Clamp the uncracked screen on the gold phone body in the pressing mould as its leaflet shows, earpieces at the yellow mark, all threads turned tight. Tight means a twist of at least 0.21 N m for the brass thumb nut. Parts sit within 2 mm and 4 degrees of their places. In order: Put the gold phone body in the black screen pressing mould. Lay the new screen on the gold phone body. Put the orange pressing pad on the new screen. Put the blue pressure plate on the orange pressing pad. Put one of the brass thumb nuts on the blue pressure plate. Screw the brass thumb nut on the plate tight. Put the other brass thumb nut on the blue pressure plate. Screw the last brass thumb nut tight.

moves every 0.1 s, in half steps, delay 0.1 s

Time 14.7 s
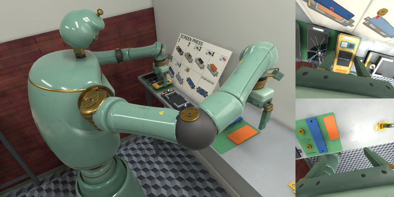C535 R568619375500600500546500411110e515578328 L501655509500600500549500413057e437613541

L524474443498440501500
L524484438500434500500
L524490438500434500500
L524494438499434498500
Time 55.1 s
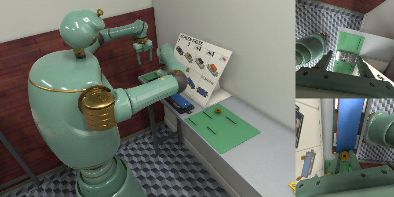C535 R510652487500600500423500437027e514600415 L477631542500600500590500544071e407587555

R502496499500608500500
R502496499501580502500
R502496499501550502511
R502496499500524500500
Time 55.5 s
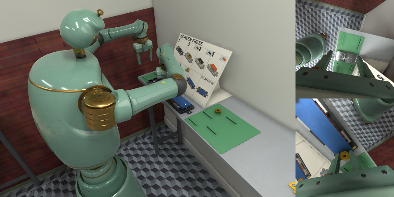C535 R510652487500600500400500505027e513603416 L477631542500600500590500544071e407587555

hold
hold
R498500501500490500500
R498500501500450500500e500498500
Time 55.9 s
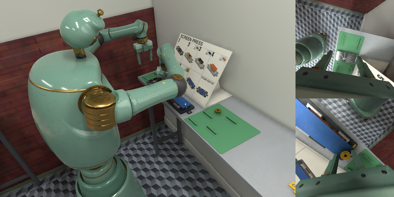C535 R511652487500600500401500516038e513604416 L477631542500600500590500544071e407587555

R497500499500404500500
R497498499502382499500
R499498498502376499500
R499498498502378499500
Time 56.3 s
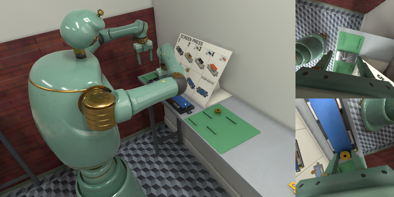C535 R511652488500600500408500460038e514601416 L477632542500600500590500544071e407587555

R499500498500376500500
R500500500500376500500
R498498501502376499500
R497498499502376499500
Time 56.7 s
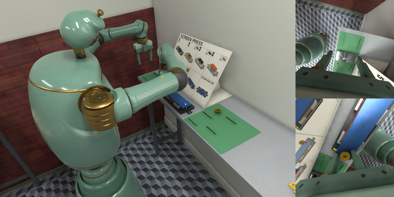C535 R511652487500600500474500404038e514596416 L477631542500600500590500544071e407587555

R499498498502376499500
R499500498502378499500e500488500
R499500498502378499500
R499500498500378500500
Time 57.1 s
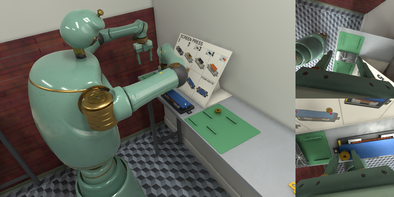C535 R511652487500600500567500426038e514591416 L477631542500600500590500544071e407587555

R500498500502376499500
R498498501502376499500
R499498498502376499500
R499498498500376500500
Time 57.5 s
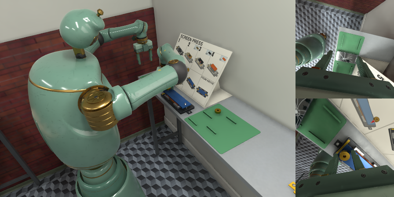C535 R511652487500600500600500495038e514588416 L477632542500600500590500544071e407587555

R499500498500378500500
R500498500502378499500
R500498500503376501500e500494500
R499498498500376500500
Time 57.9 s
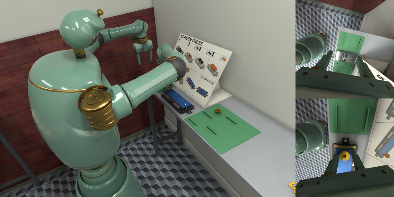C535 R511652488500600500566500575038e513585417 L477632542500600500590500544071e407587555

R499500498500376500500
R500498500502376499500
R499498498500384500500
R499500498500414500500
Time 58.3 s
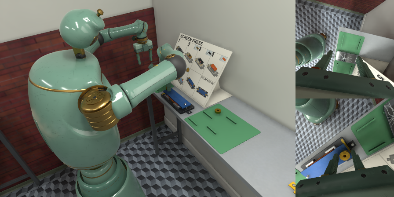C535 R511652488500600500482500598038e513583417 L477631542500600500590500544071e407587555

R498500501500448500480
R498498501500476500500
R499498498
hold
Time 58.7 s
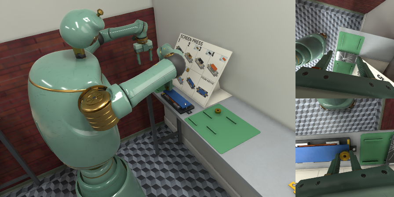C535 R511652488500600500441500581027e513582417 L477632542500600500590500544071e407587555

hold
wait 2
R499498498500550500500
R499498498500600500500
R499498498500620500500e504516500
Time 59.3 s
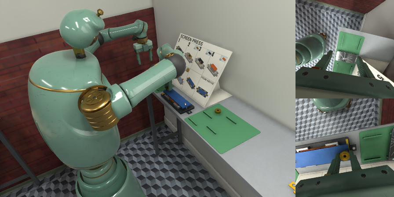C535 R511652488500600500462500592027e513582417 L477631542500600500590500544071e407587555

R499498498498622501500
R499498498498624501500
R499498498498626501500
R500498500498624501500
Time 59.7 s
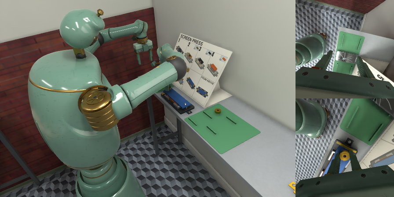C535 R511652487500600500558500582027e514586416 L477631542500600500590500544071e407587555

R500498500498622501500
R500498500498622501500
R500498500498624501500
R500496500498622501500e502518499
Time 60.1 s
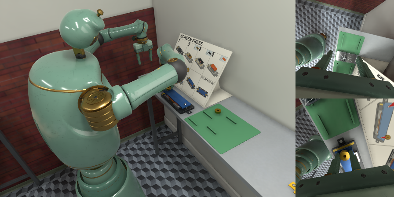C535 R511652487500600500599500517027e514587416 L477631542500600500590500544071e407587555

R500496500498622501500
R500496500500624500500
R500496500500624500500
R500496500500624500500
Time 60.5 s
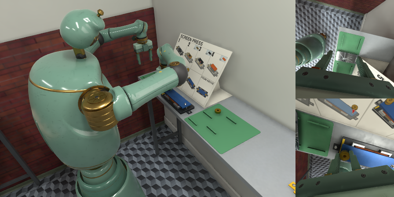C535 R510653487500600500575500434027e514591416 L477631542500600500590500544071e407587555

R500496500500624500500
R500496500498624501500
R500496500498622501500e497524499
R500496500500624500500
